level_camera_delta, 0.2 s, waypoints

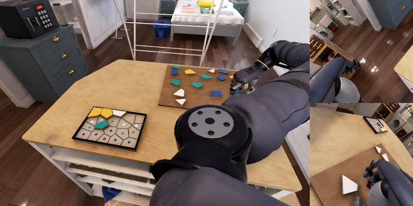R 393 443 514, 0 100 0, -97 0 -24, 29, tips 16 16 107, 16 78 108, 6 43 74, -10 40 66, -21 39 60. L -487 264 196, -1 100 0, 88 1 -48, 96, tips 15 12 123, 21 -106 124, 4 -106 125, -13 -107 122, -28 -104 102. Base. Head -61 44. Camera 496, 0 70 72, 100 0 0

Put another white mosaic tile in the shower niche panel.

R500500500500500500501t500500500i500500500m500501499r500500499l500500500 L500500500 B500500500 E500500
